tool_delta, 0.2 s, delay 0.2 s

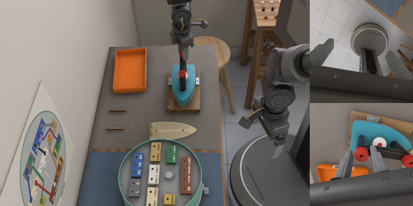R 15 1006 1044, 0 100 0, 33 0 -94, 37. L 226 877 554, 0 100 0, -27 0 96, 110. Base. Camera 1930, -8 78 62, 100 10 0

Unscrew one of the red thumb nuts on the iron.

R500500500499500467478 L500500500 B500500500
